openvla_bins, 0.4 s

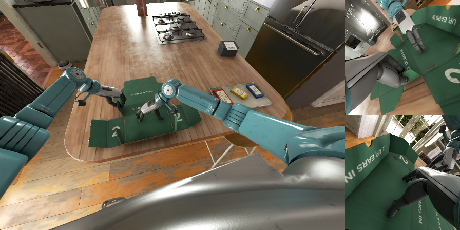R -110 20 648, -3 57 82, -99 7 -8, 96, tips 16 -8 123, 21 104 125, 4 107 125. L -276 -48 649, 0 58 82, -91 33 -23, 0, tips 16 -39 124, 21 -53 125, 4 -55 125. Base. Head -18 55. Camera 1475, 0 -58 -82

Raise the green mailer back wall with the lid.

128 128 128 128 128 128 255 128 128 128 128 128 128 129 126 128 134 136 114 127 128 129 1 128 128 128 128 128 128 128 129 128 128 128 128 128 128
